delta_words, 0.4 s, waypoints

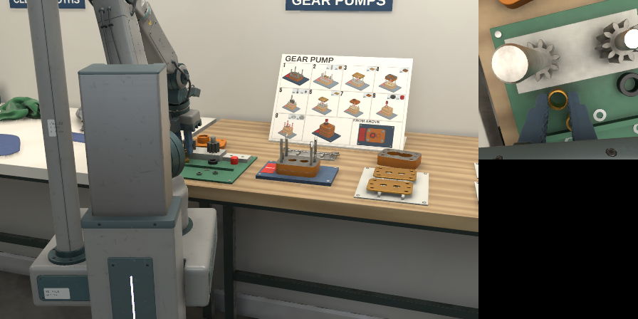R -160 459 1512, 9 98 19, 90 0 -44, 21. Camera 492, 0 31 95, 100 1 0

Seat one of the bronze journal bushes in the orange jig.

R right 65 up 76 near 24 cw 13 close 21
